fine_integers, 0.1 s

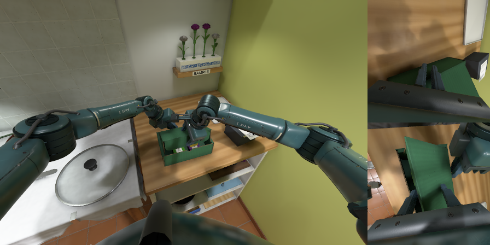R 510 -77 114, 32 26 -91, 91 17 37, 60. L 618 -32 66, 16 -53 -83, -19 -84 50, 13. Base. Head -8 42. Camera 112 -11 549, 74 -10 -66, -14 -99 0
50975,-7750,11428,18657,23266,6311,6001,61833,-3172,6581,25744,-1904,2773,1273,0,0,0,-1377,7266

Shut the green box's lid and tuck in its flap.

50459,-7972,10437,18769,23371,6085,7301,61826,-3189,6551,25741,-1915,2752,1281,-7,-18,1,-1384,7267
